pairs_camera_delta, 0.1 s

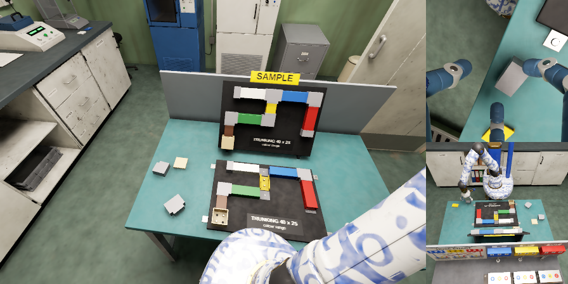R 476 337 608, -5 81 59, 25 -56 79, 63, tips 0 -39 146, 35 20 146, -34 20 146. Base. Camera 1599, 0 -66 -76

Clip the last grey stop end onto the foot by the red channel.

position x=+0 y=+1 z=+1 grip=-1 thumb thumb_x=+0 thumb_y=+1 thumb_z=+0 index index_x=-2 index_y=-1 index_z=+0 middle middle_x=+2 middle_y=-1 middle_z=+0 | base forward=+0 left=+0 turn_left=+0.0
